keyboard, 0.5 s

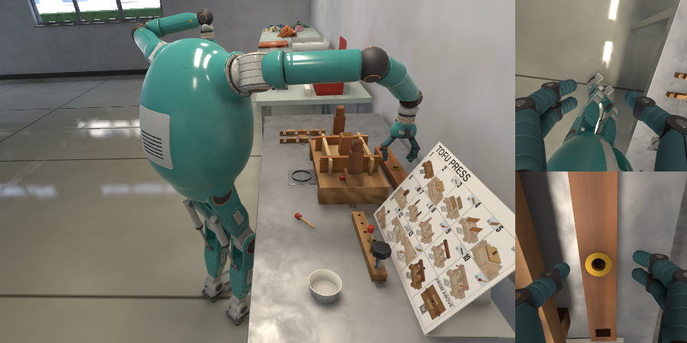R 506 597 1078, -1 100 2, 100 1 -5, 73, tips 0 -46 146, 12 45 147, -12 45 147. L -236 350 1554, 0 100 1, 100 0 4, 56, tips 0 37 146, 12 -36 147, -12 -36 146. Base. Camera 1418, -2 51 86, 100 5 0

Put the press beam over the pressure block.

R> a3 f23 s8
